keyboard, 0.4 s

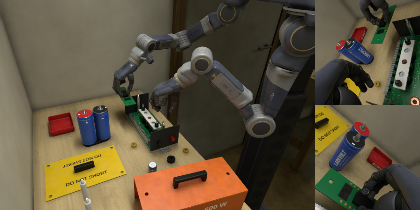R -137 458 870, 1 100 0, -89 1 -45, 16, tips 16 32 124, 23 64 125, 6 63 125, -10 42 56, -22 41 51. L 37 423 683, 0 100 -1, 95 0 -31, 32, tips 15 -24 124, 24 -70 125, 6 -70 125, -10 -40 66, -22 -39 59. Base. Camera 611, 1 51 86, 100 -3 0

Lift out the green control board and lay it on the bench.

R> a65 f44 w39 x15
